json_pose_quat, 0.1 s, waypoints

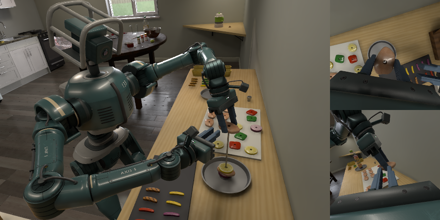R 527 60 283, 16 99 -3, 99 -16 0, 14. L 544 151 262, 34 -6 -94, -18 -98 0, 51. Base. Camera 764 -464 704, -56 67 -50, 80 60 -9
{"right": {"position": [0.527, 0.060, 0.283], "rotation": [0.452, -0.548, -0.466, -0.528], "gripper": 0.014}, "left": {"position": [0.544, 0.151, 0.262], "rotation": [0.014, 0.981, -0.087, 0.173], "gripper": 0.051}, "base": [0.000, 0.000, 0.000]}

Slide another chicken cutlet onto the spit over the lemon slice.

{"right": {"position": [0.527, 0.060, 0.282], "rotation": [0.452, -0.549, -0.463, -0.529]}, "left": {"position": [0.544, 0.151, 0.261], "rotation": [0.015, 0.981, -0.088, 0.173], "gripper": 0.066}, "base": [0.000, -0.001, 0.000]}
